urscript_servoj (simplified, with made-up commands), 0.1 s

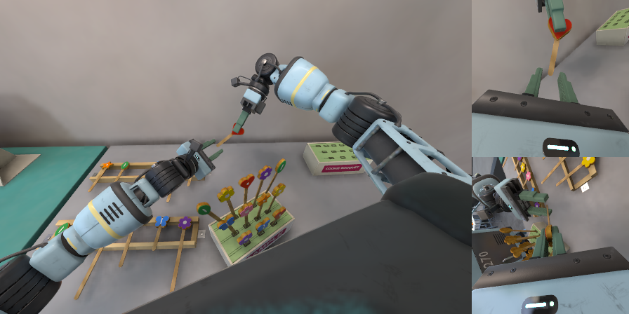R joints 93 34 -73 56 -60 98 -25, 544 -208 248, -26 61 -75, 70 -41 -58, 9. L joints 63 15 -69 93 20 -27 -2, 540 -127 195, 59 -78 -21, -71 -38 -60, 32. Torso joints 511. Base. Head -21 43. Camera 98 -30 574, 68 -26 -69, -36 -93 0
right: servoj([1.6277, 0.5919, -1.2769, 0.9766, -1.0439, 1.7082, -0.4421])
right: rq_move(233)
left: servoj([1.1025, 0.2608, -1.2098, 1.6253, 0.3450, -0.4696, -0.0332])
left: rq_move(180)
set_torso([0.511])
set_base([0.000, 0.000, 0.0000])
set_head([-0.3705, 0.7587])

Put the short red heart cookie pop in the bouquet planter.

right: servoj([1.6394, 0.6065, -1.2774, 0.9609, -1.0478, 1.7378, -0.4619])
right: rq_move(235)
left: servoj([1.0873, 0.2944, -1.2019, 1.6727, 0.3416, -0.4866, -0.0281])
